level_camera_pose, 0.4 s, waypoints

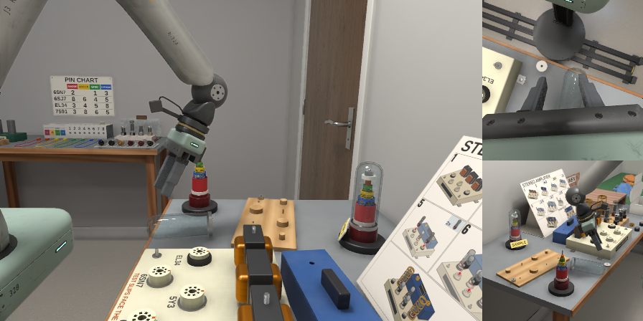R -159 197 643, -41 89 -21, -46 0 89, 47. Camera 1125, 0 21 98, 100 -2 0
R460549411459589479454500589047

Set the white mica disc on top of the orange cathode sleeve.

R456563395456588481461500592047
